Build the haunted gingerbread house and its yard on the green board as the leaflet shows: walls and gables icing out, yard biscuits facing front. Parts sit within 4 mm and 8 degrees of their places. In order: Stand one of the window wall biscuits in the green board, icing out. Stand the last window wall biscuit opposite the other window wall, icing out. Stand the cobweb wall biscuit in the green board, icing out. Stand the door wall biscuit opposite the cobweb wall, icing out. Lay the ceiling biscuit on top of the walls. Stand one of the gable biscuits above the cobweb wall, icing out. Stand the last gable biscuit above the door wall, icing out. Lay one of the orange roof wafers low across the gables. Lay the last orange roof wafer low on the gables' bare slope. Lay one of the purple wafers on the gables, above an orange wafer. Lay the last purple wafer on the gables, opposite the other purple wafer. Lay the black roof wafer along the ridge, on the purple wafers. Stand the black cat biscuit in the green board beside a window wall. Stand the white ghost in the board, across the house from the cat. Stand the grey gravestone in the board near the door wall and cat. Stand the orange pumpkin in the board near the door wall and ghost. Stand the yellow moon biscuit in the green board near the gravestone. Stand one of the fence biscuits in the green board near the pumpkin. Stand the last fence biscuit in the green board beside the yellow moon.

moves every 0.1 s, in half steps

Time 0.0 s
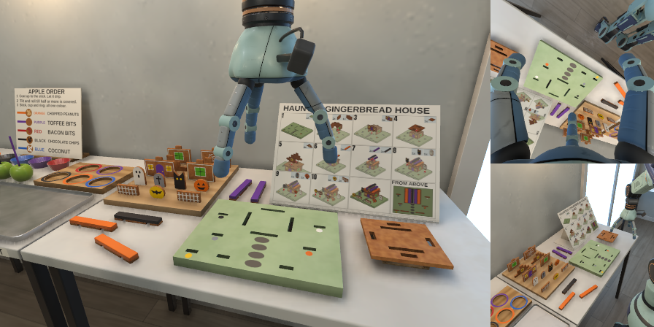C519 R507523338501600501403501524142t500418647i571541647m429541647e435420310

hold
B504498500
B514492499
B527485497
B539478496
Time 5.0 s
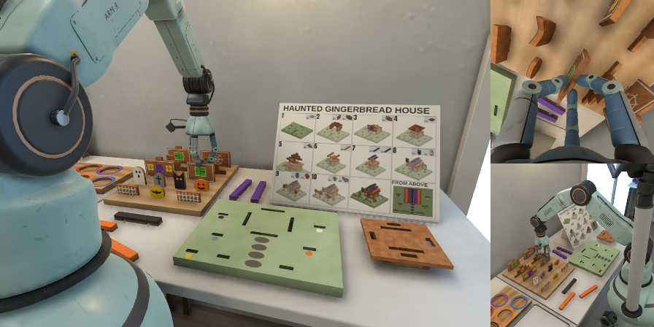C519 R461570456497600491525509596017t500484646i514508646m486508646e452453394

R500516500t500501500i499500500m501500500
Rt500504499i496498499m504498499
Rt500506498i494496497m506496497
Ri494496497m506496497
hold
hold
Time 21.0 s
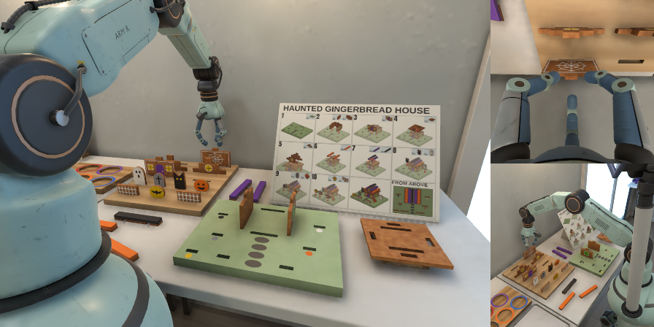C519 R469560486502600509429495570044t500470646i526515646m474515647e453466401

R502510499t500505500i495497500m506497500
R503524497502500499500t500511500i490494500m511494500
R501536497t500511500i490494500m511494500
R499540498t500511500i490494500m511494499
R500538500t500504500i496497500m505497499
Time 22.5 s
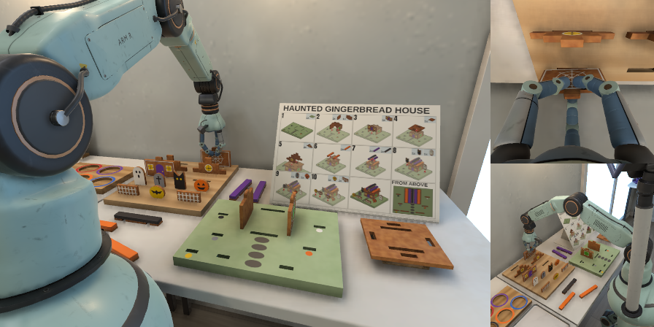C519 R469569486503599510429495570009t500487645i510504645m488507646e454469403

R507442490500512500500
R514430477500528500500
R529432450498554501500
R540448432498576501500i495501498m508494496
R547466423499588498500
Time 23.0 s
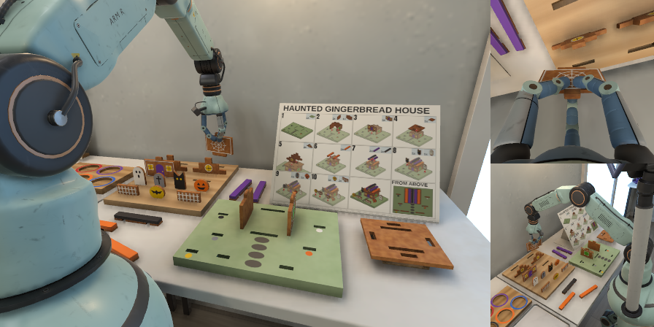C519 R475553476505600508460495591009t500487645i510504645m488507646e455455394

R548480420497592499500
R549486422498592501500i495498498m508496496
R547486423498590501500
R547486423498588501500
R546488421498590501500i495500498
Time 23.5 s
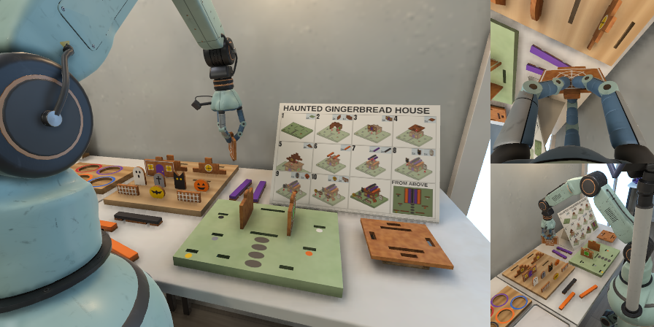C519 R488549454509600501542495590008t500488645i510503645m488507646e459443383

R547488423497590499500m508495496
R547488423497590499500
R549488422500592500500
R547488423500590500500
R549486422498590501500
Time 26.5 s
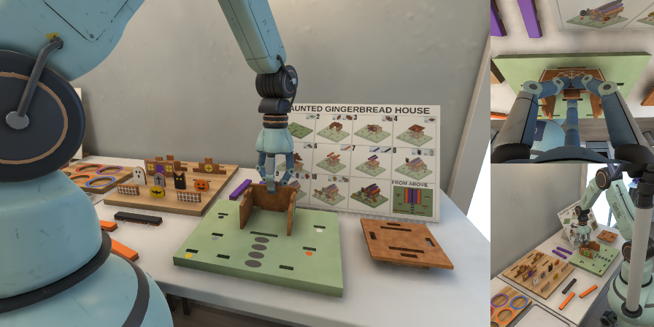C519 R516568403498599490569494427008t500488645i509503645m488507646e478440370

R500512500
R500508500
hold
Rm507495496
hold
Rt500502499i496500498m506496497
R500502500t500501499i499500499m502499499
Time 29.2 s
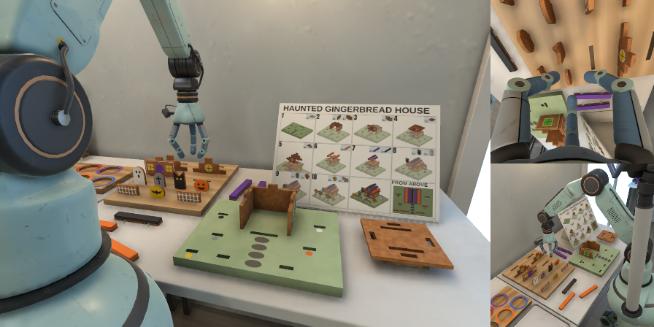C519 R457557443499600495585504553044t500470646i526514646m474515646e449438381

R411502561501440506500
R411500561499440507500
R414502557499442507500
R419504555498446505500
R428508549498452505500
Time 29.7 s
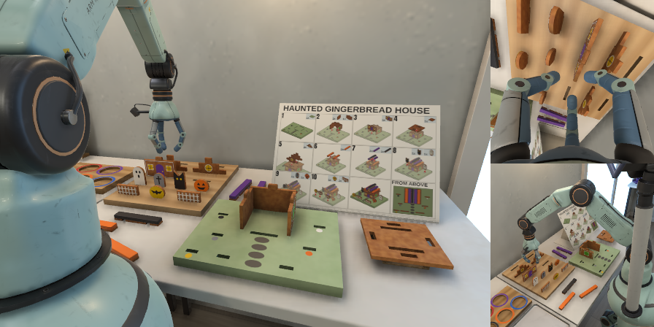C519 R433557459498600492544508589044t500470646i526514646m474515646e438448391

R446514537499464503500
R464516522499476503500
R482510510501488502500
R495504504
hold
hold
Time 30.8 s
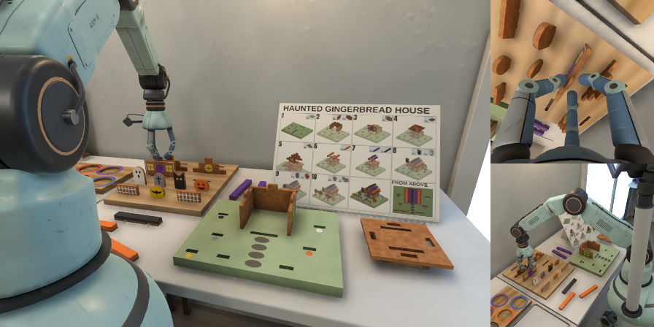C519 R425567465498600491525509596021t500482647i516509647m483509647e434458398

R500528500t500505498i493496497m507496497
R499516498t500501500i499499500m501500500
R500504500t500504499i495497498m505497498
Rt500506498i494496497m506496497
hold
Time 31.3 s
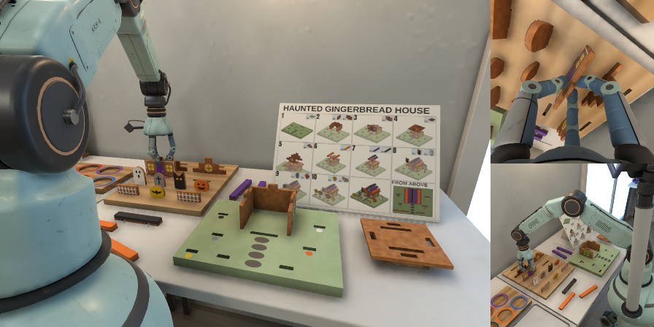C519 R425571465498600491525509596011t500486646i511507645m489507645e434460399

Rm504497498
R500500500
R500498500i498497499m502497499
R500484500498500501500t500506498
R500464500t500505498i496497498m503497498
R505442496
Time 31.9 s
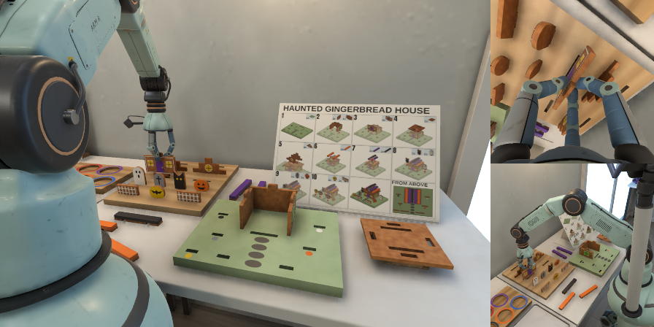C519 R425566465497600490525510596008t500486646i509507644m491506644e434458398

R511430486
R531424467
R551430447500502500500
R566448432
R575468421
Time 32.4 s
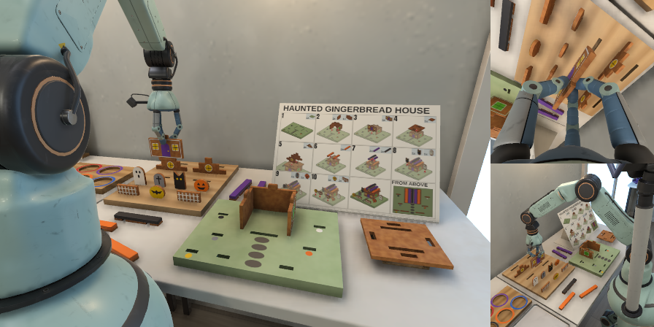C519 R437549452497600491526509596008t500486646i508507644m491506644e439442386

R579482415
R581490415499500498500
R579494415t500506498i498496499m503497499
R579492415
R579492415
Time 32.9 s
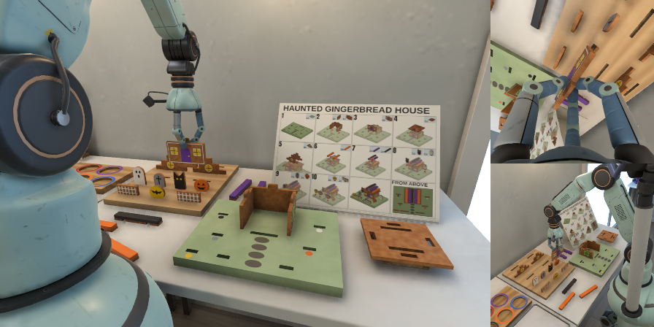C519 R457546431498600492526509596007t500486646i508506645m491507644e448430370

R578494418
R579494417i497496497
R579492417499502498500
R579492417
R579492417
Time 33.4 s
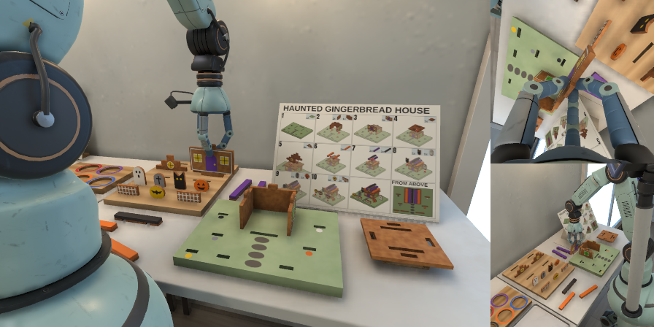C519 R480544406498600492527508596007t500486646i508506644m492507644e453423356

R579492417500500500500
R581494415
R581498415499500498500
R581506416i498497499
R573526427
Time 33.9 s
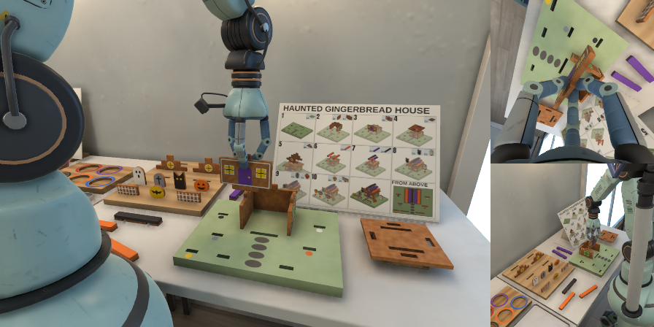C519 R501544383498600493527507596007t500486646i508506644m492507644e457420347

R563552435
R540574461499500498500
R515586485
R502574499
R501552502
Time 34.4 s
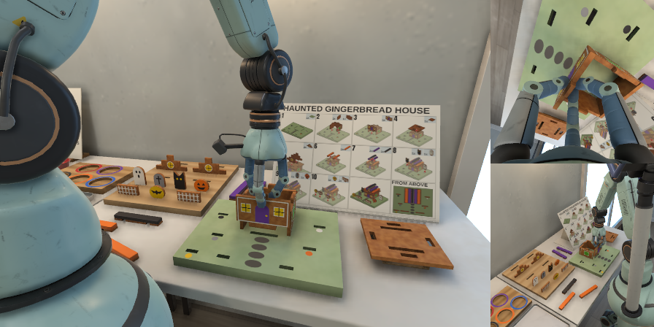C519 R508563376498600492527508596007t500486646i508507644m492507644e470427354

R500526500
R500508500
hold
hold
R502500504498500501500
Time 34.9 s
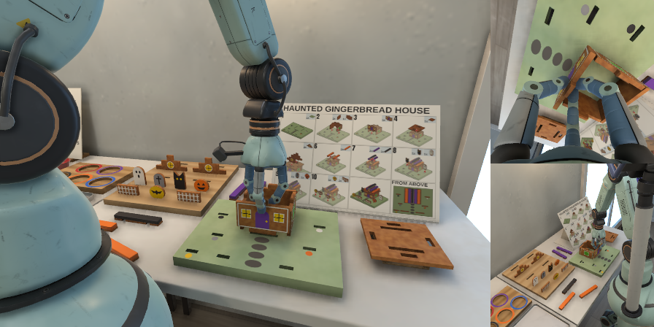C519 R508565376499600492527508596007t500486646i508507644m492507644e472429356

R503502507
R504504509497500499500
R503504507497502499500
R502504504498500501500
R501506502
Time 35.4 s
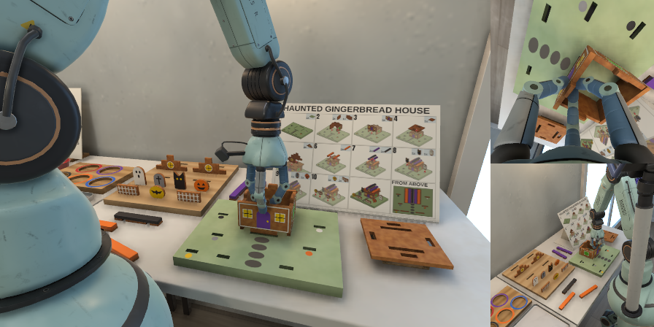C519 R509566377498599490527510596007t500486646i508507644m492507644e473430358

R500510500
R500512500
R500512500
R500512500
R500508500
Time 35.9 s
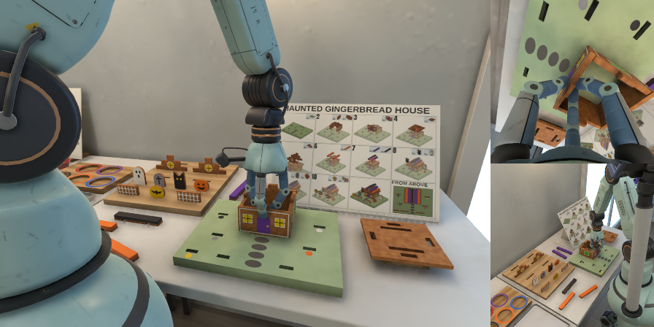C519 R509569378498599490527510596007t500486646i508507644m492507644e475432359

hold
Rt500505497i497496498
hold
Rt500504498i498497498
Rt500501500i499499500m501499500
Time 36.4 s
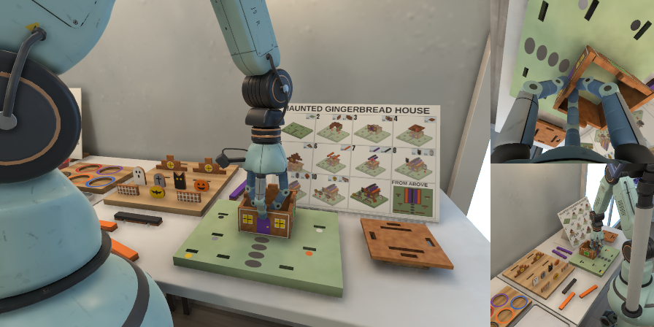C519 R509570378498599490527510596007t500486646i508506644m492506644e475432359

R500502500t500499500i501501500m499501500
Rt500497500i503502500m497502500
R500498500t500495500i505503500m495503500
R500484500t500486500i515507501m485507501
R500466500t500488500i514506502m487506502
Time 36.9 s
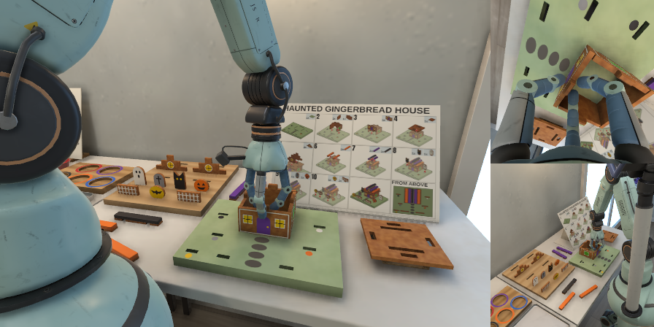C519 R509568378498600490527510596026t500476647i516511645m483511645e475431359

R506452499t500492500m490504502
R517448499m495502501
R549456496502500499500i503501501
R582470493
R601496491504498500500
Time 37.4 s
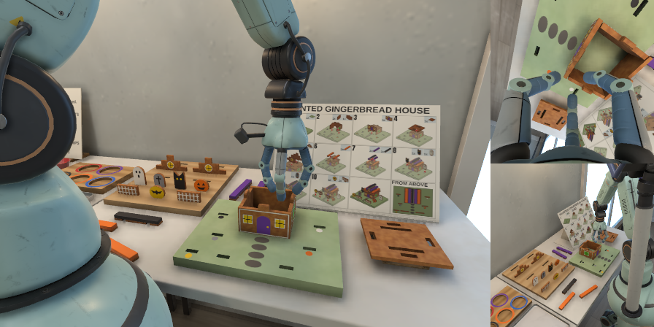C519 R522557376499600492527508596041t500471647i524514647m476514646e473428353

R610516491504498500500
R610528491504498498500
R605532491505498498500
R605532491505498498500
R609532489505498498500
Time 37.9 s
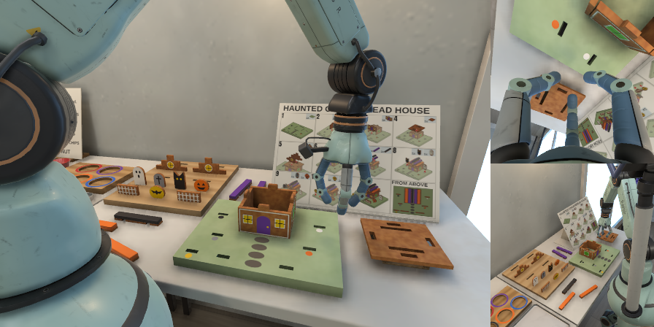C519 R551564374499600496525504597041t500471647i524514647m476514646e492440354

R605534491
R603534492504498498500
R597534492505498498500
R586534493
R559532496503498497500
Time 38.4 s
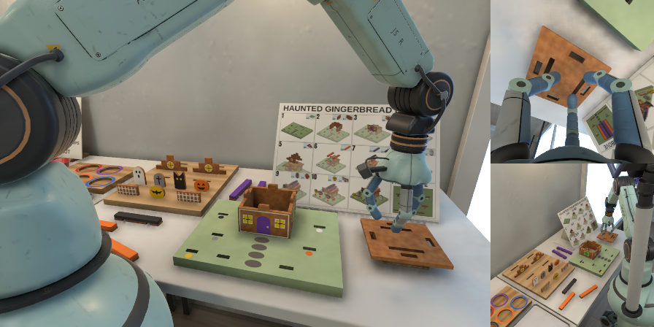C519 R577573371499600499524501597041t500471647i524514647m476514646e510457352

R536526497
R517516499
hold
hold
hold
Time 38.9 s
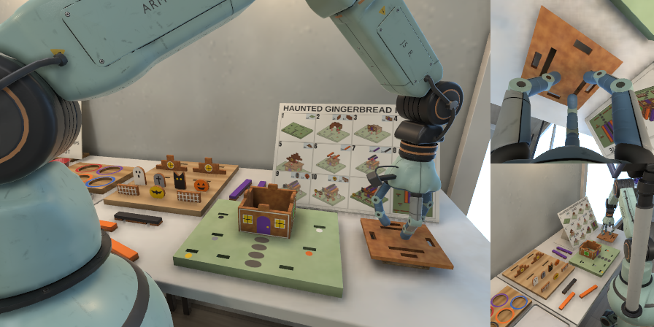C519 R580576371500600500523500597041t500471647i524514647m476514646e513462352

hold
Rm499500500
Rt500488503i511506503m489506503
Rt500460502i535520502m465520502
Rt500436491i555532492m443533491
Rt500436479i558534480m441534480
Rt500458479i542524478m459524478
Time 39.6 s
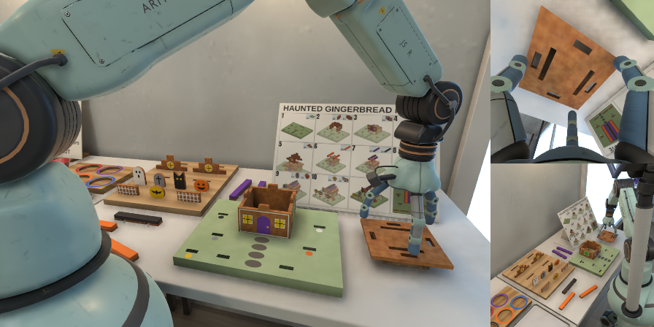C519 R580576371500600500523500597142t500411641i574543644m425543643e513462352

Rt500480486m479512485
Rt500489492
Rt500493493
Rt500498497
R500508500t500512510i489494508m511494508
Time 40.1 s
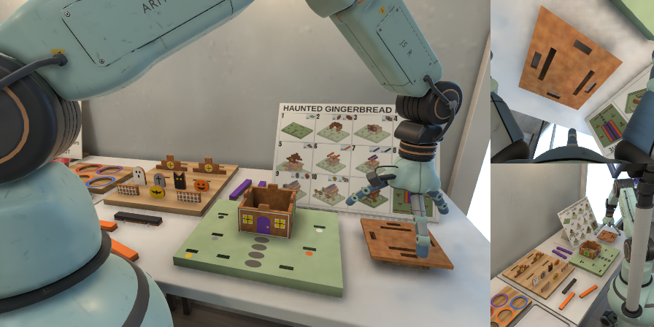C519 R580576371500600500523500597142t500391627i595555629m404556628e513462352

R501522497t500512510i488493509m512493509
R501534497i489494508
R499538498t500514509i491495506m509495506
R500532500t500512508i488493509m511493508
Rt500511507m511493508
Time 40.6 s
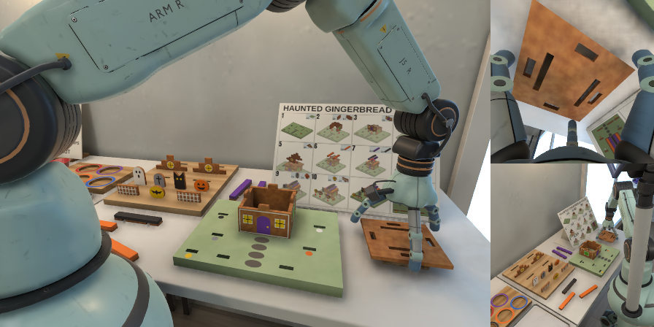C519 R580583371500600500523500597142t500410642i580546640m419547640e515466352

Rt500509505i490494507m510494507
Rt500497498i499499501m499501500
Rt500500499i495497502m503499501
R500502500t500504501i490495504m508496503
Rt500507503i488493505m512494505
Rt500506502
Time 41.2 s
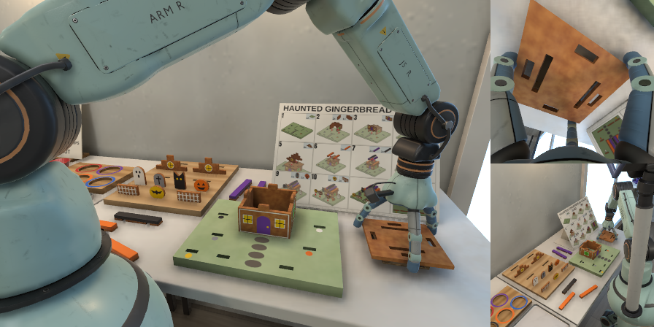C519 R580584370500600500523500597142t500414644i575542644m424543643e515466352

hold
R500494500i489495504
R500478500
R493454503
R481432506
R462424512
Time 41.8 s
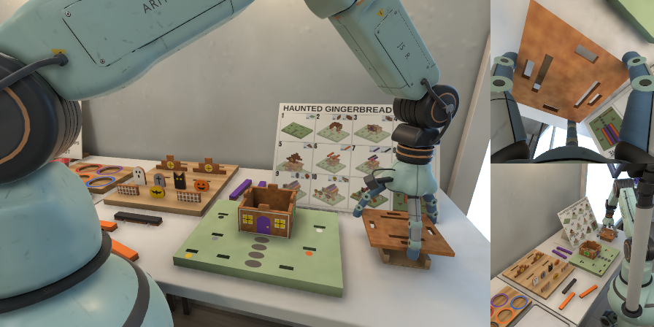C519 R578575371500600500523500597142t500414643i574542644m424543643e512460352

R434428520501502502500
R414442527
R403460532
R396474532
R396482532498502501500
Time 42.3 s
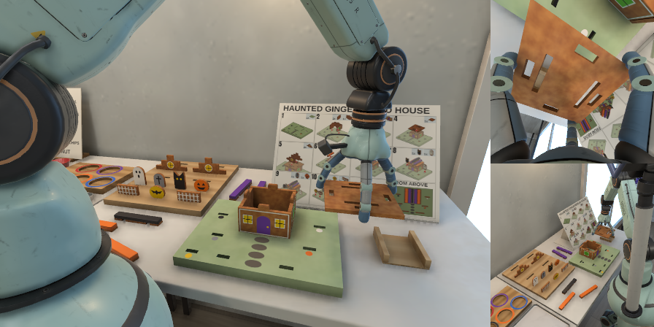C519 R558562378500600501524499597142t500414643i574542644m424543643e495442354

R394484533
R393484534
R394484533501502502500
R395488535i489497504m510496504
R401496533
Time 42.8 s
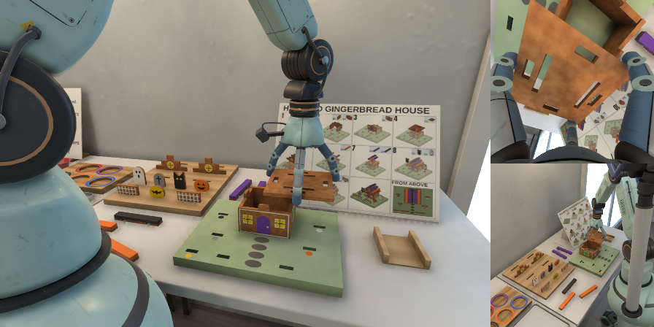C519 R526558388501600500526500597142t500414643i574542644m424543643e477431356

R412508528
R436520519
R469532509
R493532503
R501516502500502500500
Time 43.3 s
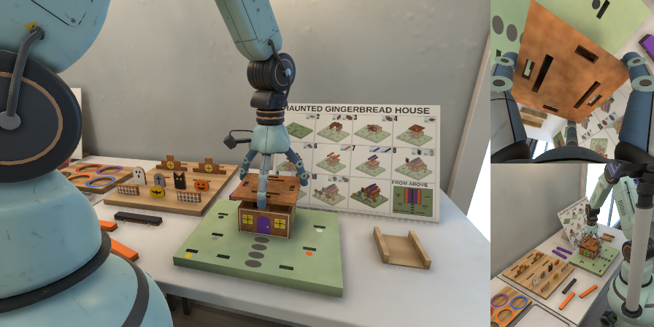C519 R513563393500600500526500597142t500414643i574542644m424543643e473431360

R502504499
hold
hold
R499500498501498502500
R498502496
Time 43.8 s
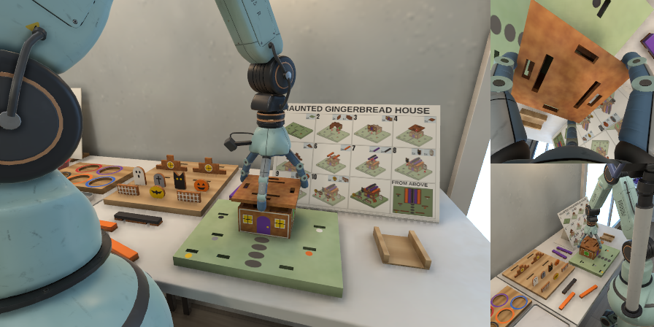C519 R513564392500600500526500596142t500414643i574542644m424543643e473431360

R501506497
R502508499
R500510500
R500510500
R500512500i490495504m511497504
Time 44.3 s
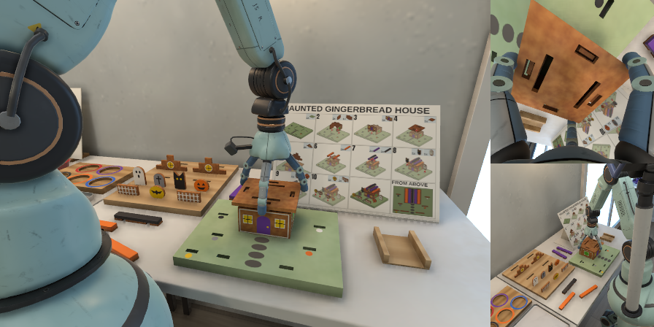C519 R513566392499600501526500597142t500414643i574542644m424543643e475432361

R500512500
hold
R498502501
hold
hold
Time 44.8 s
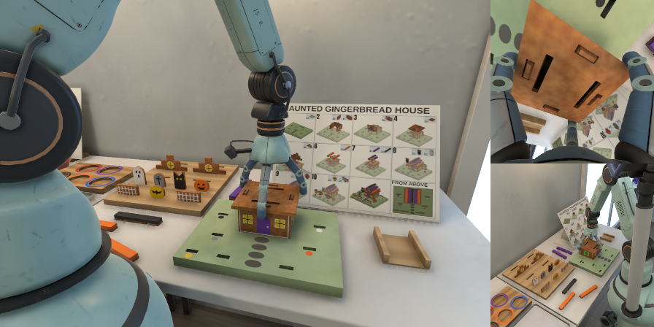C519 R513568392499600501526500597142t500414643i575542644m425543643e476433362

Rt500504502i492497504m507498503
R502500499t500501500i497499501m502499501
Rt500499499i501500499m499501499
R500500500t500497498i502501498m497501498
Rt500495497i504502497m496502497
Rt500486490i512508490m487508490
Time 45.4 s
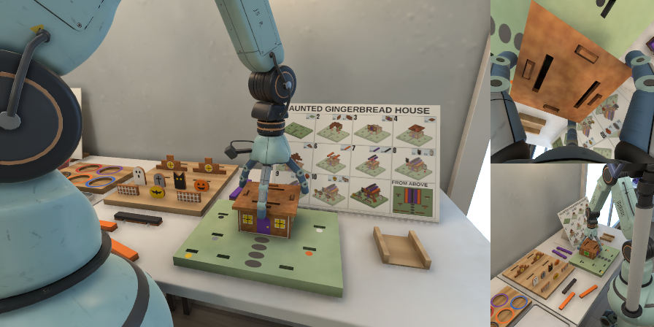C519 R513568392499600501526500597142t500410641i578544642m421545641e476433362

Rt500488492i510507492m490506492
Rm494504495
hold
Ri501501499
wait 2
R500498500
R500482500
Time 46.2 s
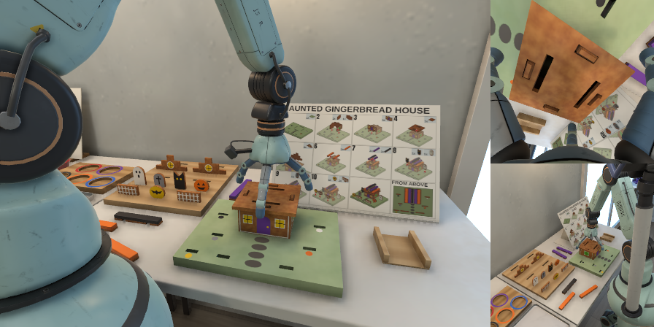C519 R513568392499600501526500597142t500399633i587550634m413550634e476433362

R500466500
R500460500
R500462500
R500476500
hold
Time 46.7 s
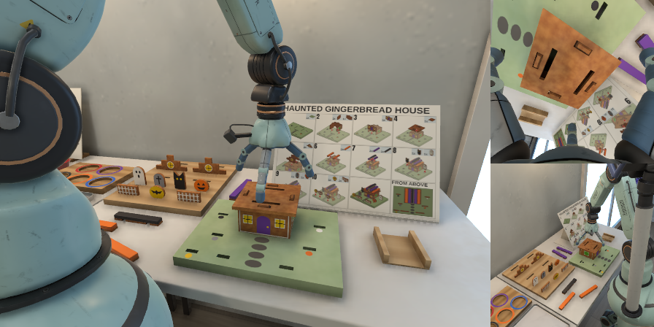C519 R513559392500600501526499597142t500399633i587550634m413550634e471429357

hold
hold
R492494512t500511509i489494509m510494508
R481488530
R468490556498500501500t500512508i490494508m511494508
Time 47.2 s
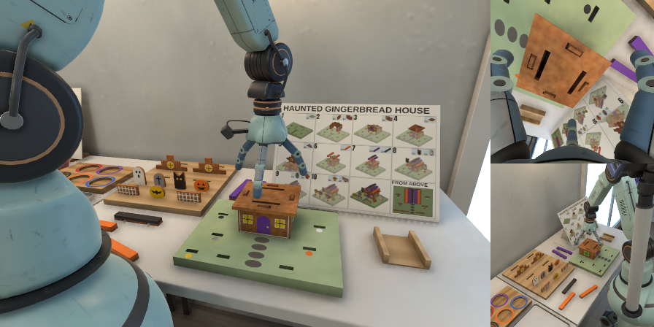C519 R510558396499600500526500597142t500408641i579545641m420546641e470429358

R455494577t500512507i489494507m511494507
R448500590498500501500t500511505i490494504m510495505
R441504600498500501500t500508503i490494503m509495503
R440506603497500499500t500506501i490494501m509495501
R439506601498500501500t500505500i489494500m511493500
